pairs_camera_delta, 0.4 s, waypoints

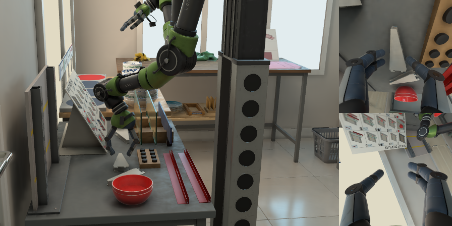R -187 -382 1919, -56 68 -48, 59 -8 -80, 52, tips 0 -35 145, 12 34 147, -12 34 147. L -181 142 1613, -8 100 2, 100 8 -3, 44, tips 0 31 145, 12 -30 147, -12 -30 147. Base. Camera 591, 2 -96 -28

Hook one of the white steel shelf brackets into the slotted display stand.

R: position x=+0 y=+0 z=+0 grip=+1 thumb thumb_x=+0 thumb_y=+0 thumb_z=+0 index index_x=+0 index_y=+0 index_z=+0 middle middle_x=+0 middle_y=+0 middle_z=+0 | L: position x=+0 y=+2 z=-7 rotation rx=-0.5 ry=-0.1 rz=+0.3 grip=+1 thumb thumb_x=+0 thumb_y=+0 thumb_z=+0 index index_x=+0 index_y=-1 index_z=+0 middle middle_x=+0 middle_y=-1 middle_z=+0 | base forward=+0 left=+0 turn_left=+0.0
